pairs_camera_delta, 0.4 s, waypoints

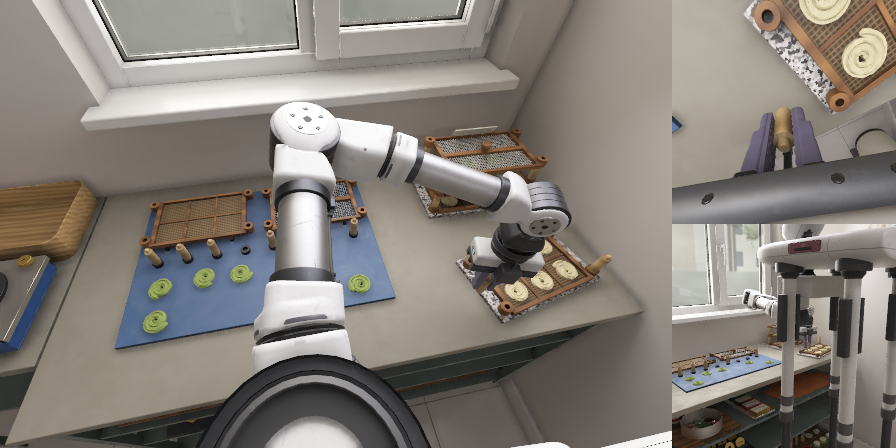R 304 122 617, 0 64 76, 99 11 -9, 17. Base. Head -10 50. Camera 1401, 0 -64 -77

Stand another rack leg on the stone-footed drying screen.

position x=+61 y=+18 z=-18 rotation rx=+0.1 ry=+0.2 rz=-0.1 grip=-5 | base forward=+0 left=+0 turn_left=+0.0
